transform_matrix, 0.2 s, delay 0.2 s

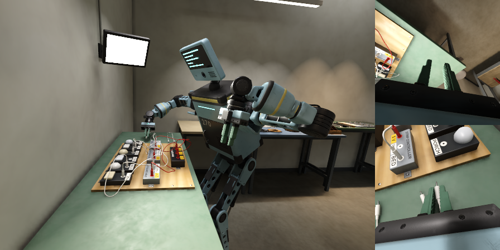R 386 -459 33, 37 66 -66, 88 -48 1, 11. L 367 418 244, 20 1 -98, -3 100 0, 27. Base. Camera 849 909 443, -51 -83 -21, -86 51 5
right matrix: 0.309 0.877 0.368 0.386 0.578 -0.481 0.660 -0.459 0.755 0.009 -0.655 0.033; gripper: 0.011
left matrix: -0.979 -0.026 0.204 0.367 -0.026 1.000 0.007 0.418 -0.205 0.001 -0.979 0.244; gripper: 0.027
base: 0.000 0.000 0.000

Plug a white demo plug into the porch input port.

right matrix: 0.130 0.985 0.110 0.389 0.791 -0.170 0.588 -0.449 0.598 0.010 -0.801 0.104; gripper: 0.000
left matrix: -0.979 -0.027 0.205 0.367 -0.026 1.000 0.006 0.418 -0.205 0.001 -0.979 0.244
